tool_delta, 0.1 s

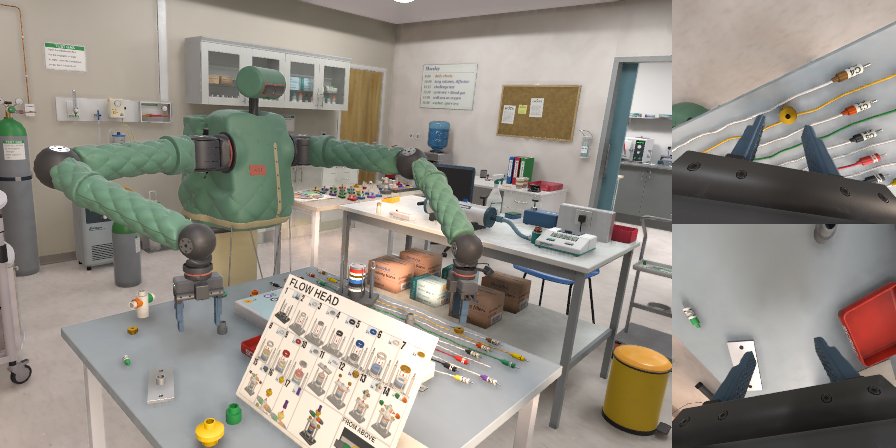R -311 535 1112, 1 100 0, 88 -1 47, 78. L 399 585 1352, 0 100 1, 11 1 -99, 50. Base. Camera 642, 1 23 97, 100 -5 0

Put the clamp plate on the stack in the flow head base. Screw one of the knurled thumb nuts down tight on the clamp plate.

R467450521501500508500 L500504504499500499500 B500500500
